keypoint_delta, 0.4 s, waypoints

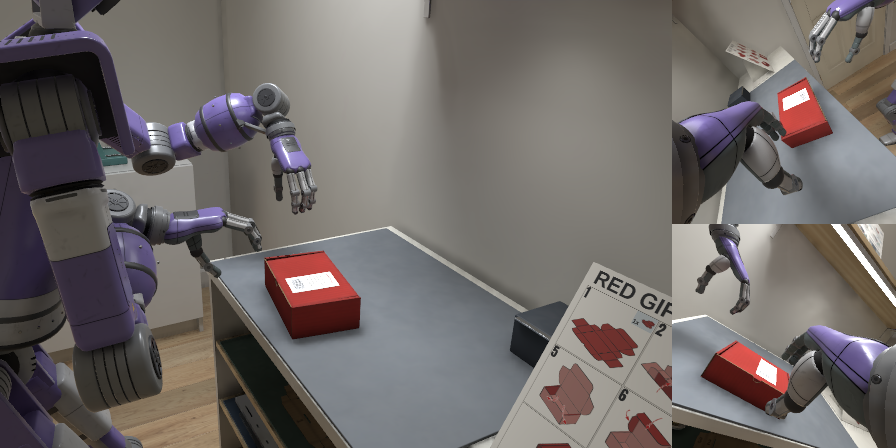R -171 450 963, 54 82 19, 78 -57 27, 70, tips 15 4 124, 21 89 125, 4 89 125, -12 90 121. L -93 433 1207, 0 100 0, -53 0 85, 70, tips 15 -4 124, 21 -89 125, 4 -89 125, -12 -90 121. Base. Camera 1411, 1 37 93, 100 -2 0

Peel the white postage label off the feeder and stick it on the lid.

done
